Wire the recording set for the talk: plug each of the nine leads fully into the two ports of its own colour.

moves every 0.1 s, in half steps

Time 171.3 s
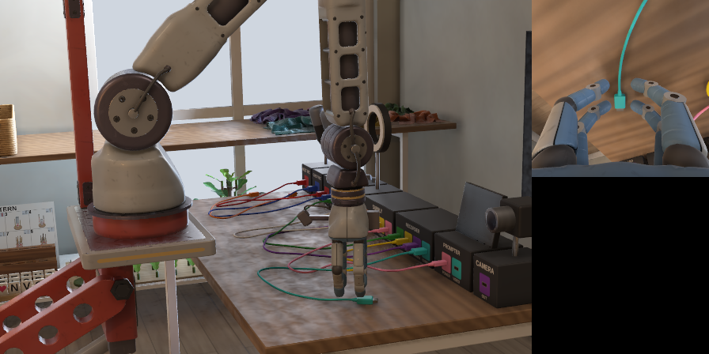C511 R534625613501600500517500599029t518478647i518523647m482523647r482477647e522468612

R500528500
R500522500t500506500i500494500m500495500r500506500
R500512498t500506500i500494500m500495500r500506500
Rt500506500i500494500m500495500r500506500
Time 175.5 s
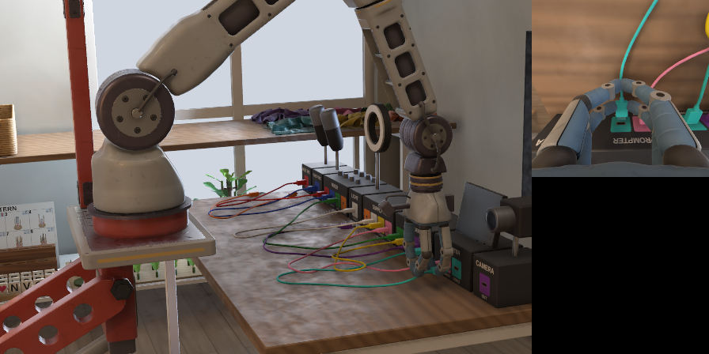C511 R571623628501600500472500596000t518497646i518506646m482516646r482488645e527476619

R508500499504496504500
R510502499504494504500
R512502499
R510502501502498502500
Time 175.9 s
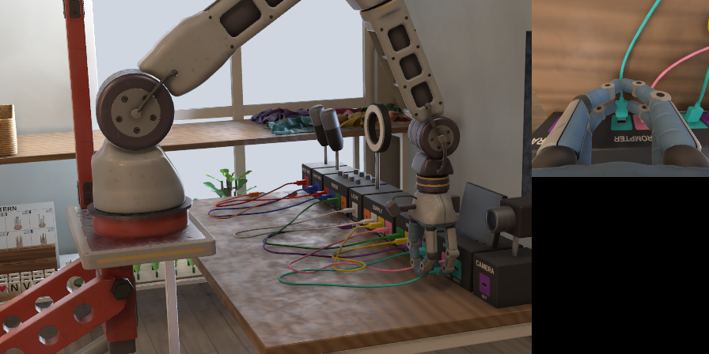C511 R573624628498600502470497595000t518497646i518506646m482516646r482488645e528477618

R512500503
R512500503
R512498503
R512498503
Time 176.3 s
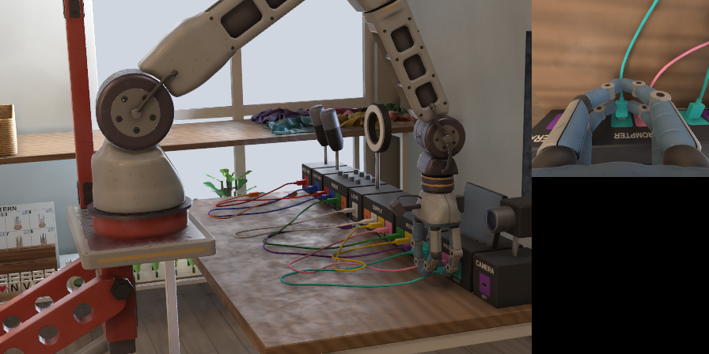C511 R574624628497600503470497595000t518497646i518506646m482516646r482488645e529478618

R516498503
R518498506500500498500
R520498506
R522498506
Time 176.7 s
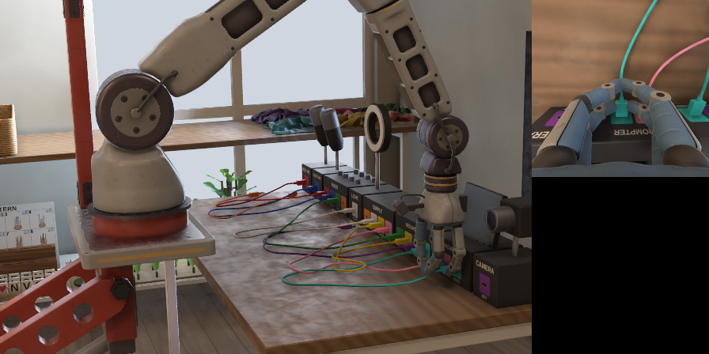C511 R576623629497600503470497595000t518497646i518506646m482516646r482488645e530479618

R522500506
R522500506
R525500508
R502502500500500500500
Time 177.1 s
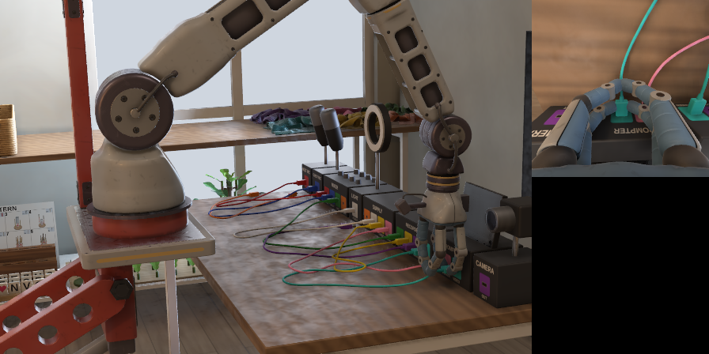C511 R576623629496600502470497595000t518497646i518506646m482516646r482487645e530479618

R500500500500500498500
hold
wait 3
R502500500500500498500
Rt500532475i500455462m500454468r500543468
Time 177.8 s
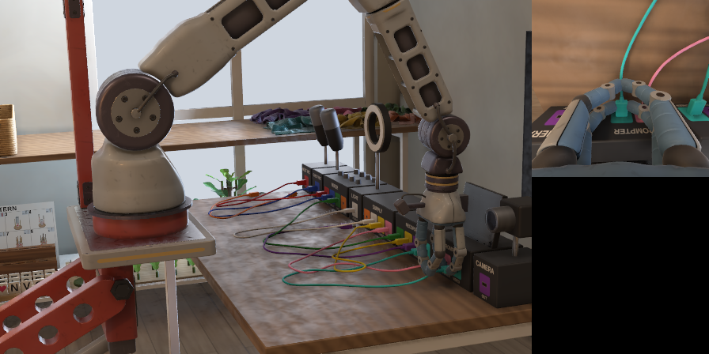C511 R576623629497600502470497595000t518497646i518506646m482516646r482487645e530479618

R500500500500500498500t500513490i500476484m500472486r500525487
R502500500t500490499i500504498m500495499r500501499
Rt500484501i500514501m500503501r500493502
Ri500517501m500504500r500493501
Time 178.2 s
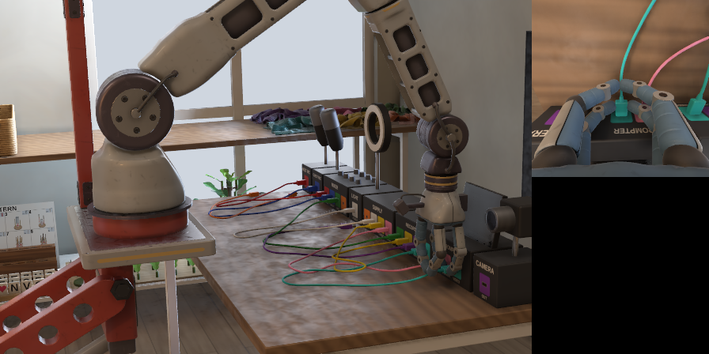C511 R576623629498600503470497595002t518490645i518508645m482518646r482485646e529479618

R500502500i500517502m500503500r500493501
Ri500506500m500502500r500497500
R498500500i500500501m500500501
Ri500497500m500499500r500501500
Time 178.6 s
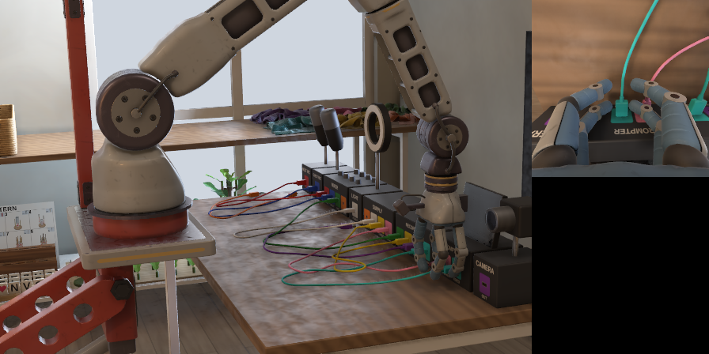C511 R576623629498600503470497595025t518481647i518522646m482521647r482479646e530479618

hold
Rr500501500
R494492499
R484478501
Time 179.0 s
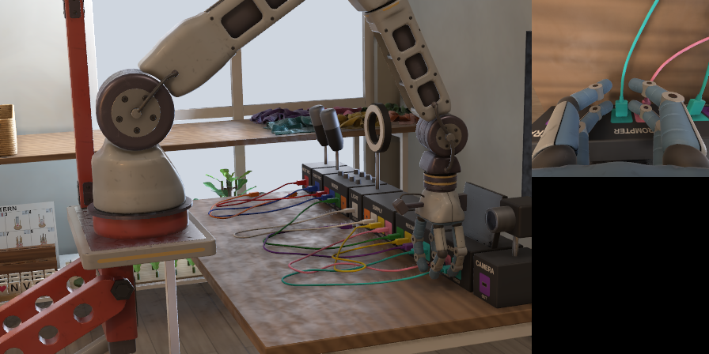C511 R575622629498600503470497595023t518481647i518520647m482520646r482480647e529478618

R470466517t500505500i500497500m500497500r500503500
R460466544i500495500m500495500r500505500
R455476576500502502500
R457488596500508504500t500504499i500496499m500496499r500504499
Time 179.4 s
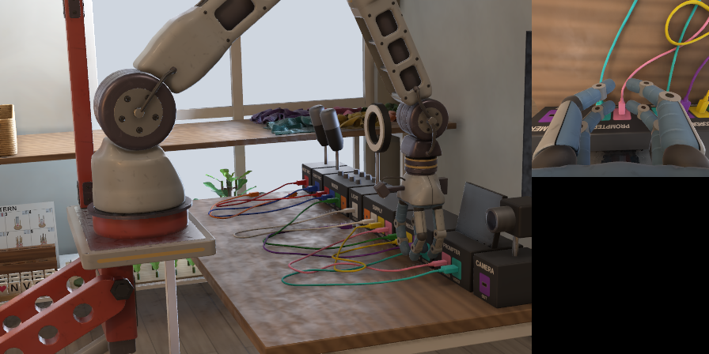C511 R568617639498600502471497596014t518486647i518516647m482515646r482484647e523472623

R460496609500512504500t500510496i500487495m500487495r500513495
R459500613499516506500t500500499i500499500m500499500r500501500
R459500615499518506500
R461500613499520508500t500494502
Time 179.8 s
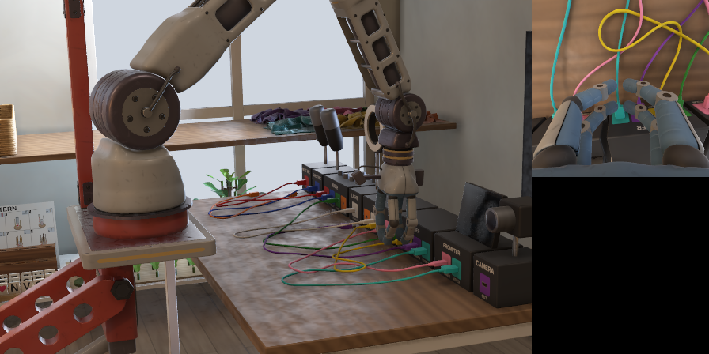C511 R559616662494600502482497598009t518487646i518512646m482512646r482487646e518472637

R461498613499520508500
R461498613499520508500
R459498613499520506500
R461500613501520506500
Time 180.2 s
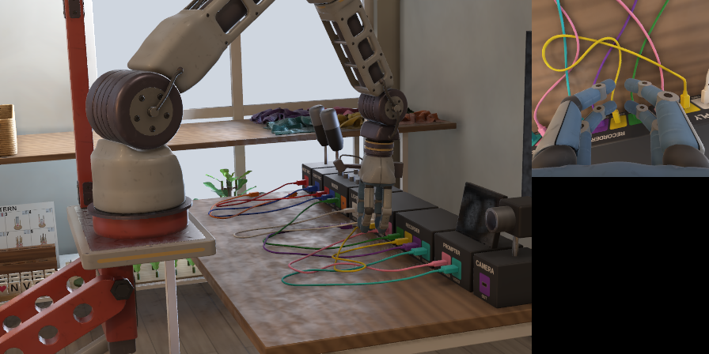C511 R551616684490600501496498600012t518486646i518514646m482514646r482486646e513475650

R461500613501520508500
R461500613499520508500
R461500613499520508500
R461498613499520508500
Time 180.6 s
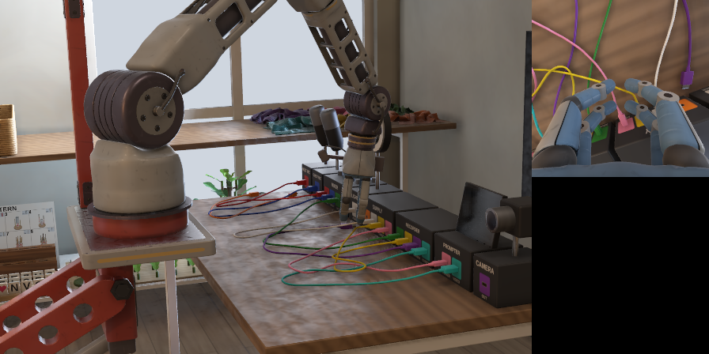C511 R544616707485599502510499599012t518486646i518514646m482514646r482486646e508480662

R464498611499520508500
R462498611499518506500
R464500607502514504500
R465502599502508502500
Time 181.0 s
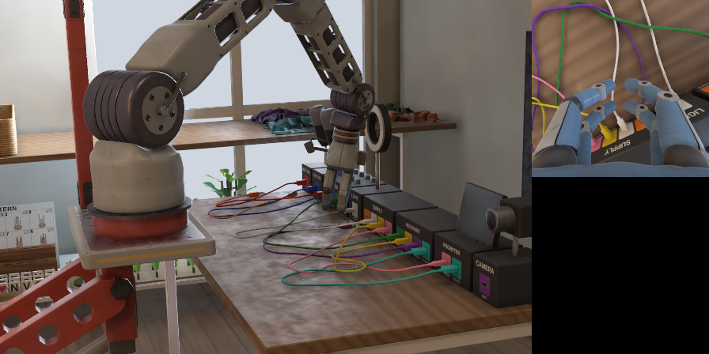C511 R536616729482598504521500598012t518486646i518514646m482514646r482486646e504488673

R470508584
R476516566
R484520545
R492522523
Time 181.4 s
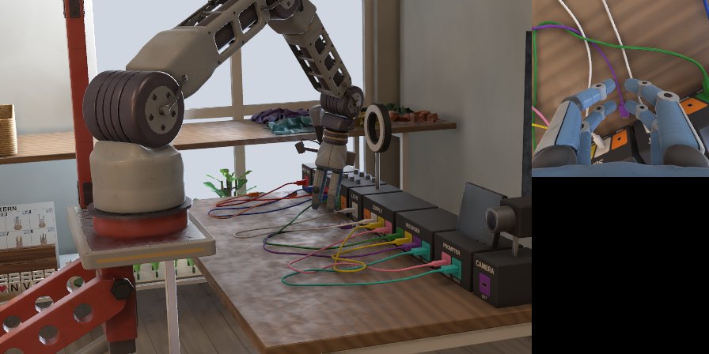C511 R532618741482598504522500598012t518486646i518514646m482514646r482486646e500495680

R497518508
hold
hold
hold
R498516496500500502500
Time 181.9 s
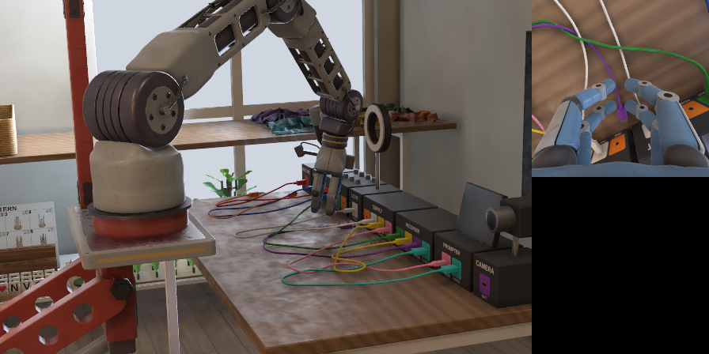C511 R532621742482598504522500598012t518486646i518514646m482514646r482486646e501497681

R498530496
R500538496
R500532498t500502500i500499500m500499500r500501500
R500526500t500505500i500496500m500496500r500504500
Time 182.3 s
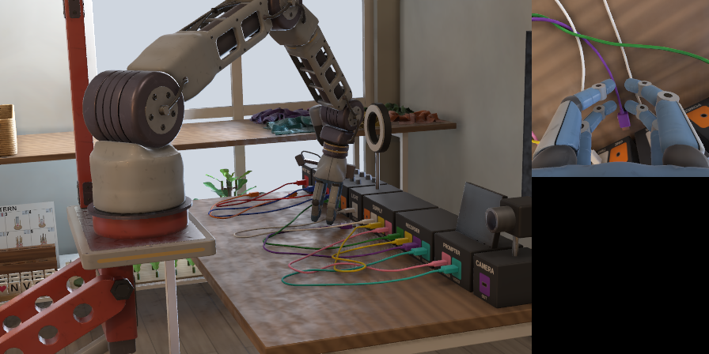C511 R531627741481598504522500598012t518486647i518514646m482514646r482486646e502501682

R498518500
R498508500t500505500i500496500m500495500r500504500
Rt500505500i500496500m500495500r500504500
R500502500t500505500i500496500r500504500
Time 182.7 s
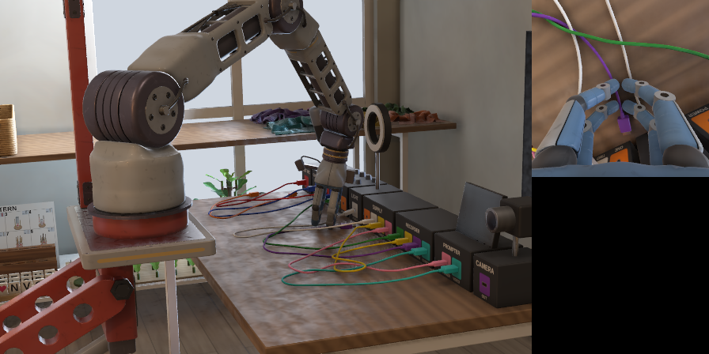C511 R531629741481598504522500598001t518492647i518510646m482510646r482490646e502502682

Rt500505500i500495500m500495500r500504500
Rt500505500i500495500m500495500r500505500
Rt500506500i500494500m500495500r500505500
Rt500505499i500493499m500494499r500506499
